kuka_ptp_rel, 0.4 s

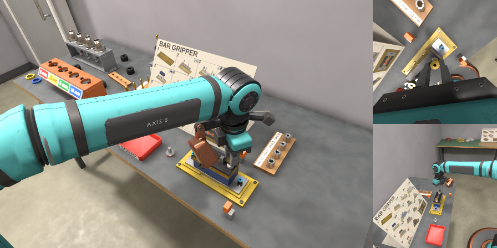R joints 39 0 102 0 79 -168, 520 -371 128, 0 0 -100, -78 -62 -1, 24. Camera 90 -457 666, 66 32 -68, 37 -93 -9

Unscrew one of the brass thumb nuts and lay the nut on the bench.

PTP_REL {A1 0.16, A2 -0.22, A3 -1.08, A4 0.00, A5 1.35, A6 2.26}
GRIP(0.3)
